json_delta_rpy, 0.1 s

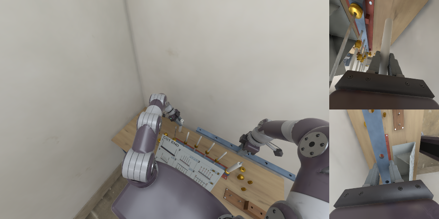R 434 -175 361, -1 0 -100, -100 1 1, 30. L 538 221 173, 6 -71 -70, 100 9 0, 25. Base. Camera 11 44 974, 55 36 -76, 55 -84 0

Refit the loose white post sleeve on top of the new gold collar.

{"right": {"grip": 0.00}, "left": {"position": {"x": -4.7, "y": -0.2, "z": 23.4}, "grip": 0.00}}
